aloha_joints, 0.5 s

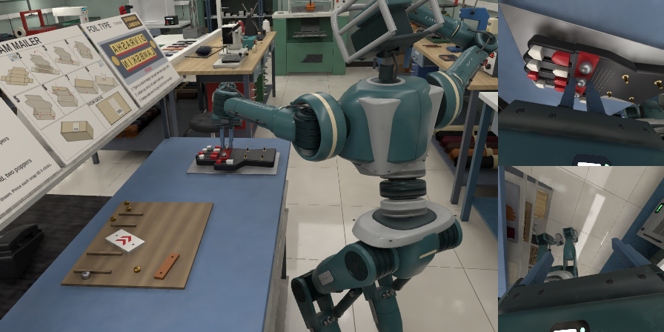R joints 148 66 -107 112 -53 115 -130, 312 -310 321, 0 0 -100, 0 -100 0, 110. L joints 94 24 -104 53 97 -108 -7, 540 271 64, -35 24 -90, -56 -83 0, 20. Torso joints 318. Base. Camera -787 800 646, 82 -38 -43, -44 -90 -5
[1.640, 0.427, -1.816, 0.922, 1.697, -1.877, -0.122, 0.18, 2.591, 1.158, -1.866, 1.950, -0.933, 2.008, -2.263, 1.00, 0.318, 0.000, 0.000, 0.000]

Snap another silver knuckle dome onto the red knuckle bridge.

[1.631, 0.425, -1.816, 0.918, 1.693, -1.870, -0.124, 0.09, 2.591, 1.157, -1.867, 1.949, -0.933, 2.008, -2.264, 1.00, 0.318, 0.000, 0.000, 0.000]
